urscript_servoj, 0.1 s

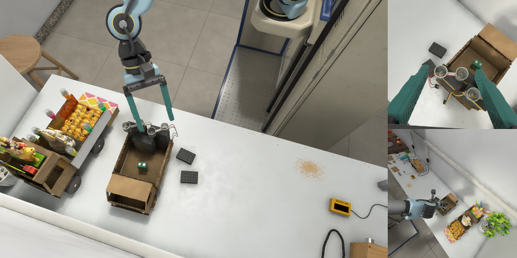R joints 54 34 23 99 -146 -43 -101, 709 -371 214, 48 37 -80, 65 -76 4, 71. Torso joints 629. Camera 965 -191 816, -40 -12 -91, -30 95 1
servoj([0.9484, 0.5888, 0.4084, 1.7246, -2.5434, -0.7530, -1.7629])
rq_move(29)
set_torso([0.629])

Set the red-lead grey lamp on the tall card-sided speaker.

servoj([0.9685, 0.5161, 0.3890, 1.6947, -2.5539, -0.8598, -1.7283])
